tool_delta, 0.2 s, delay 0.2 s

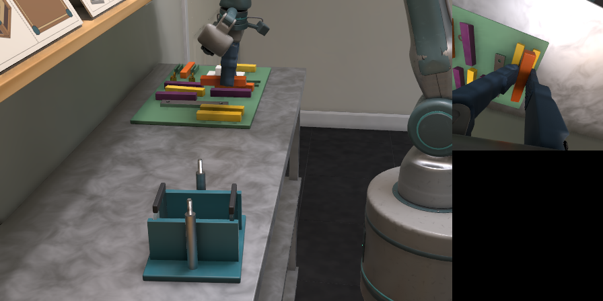R -7 462 1439, -11 99 7, -13 6 -99, 18. Base. Camera 574, -1 41 91, 100 2 0

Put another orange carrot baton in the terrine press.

R503613471503501498492
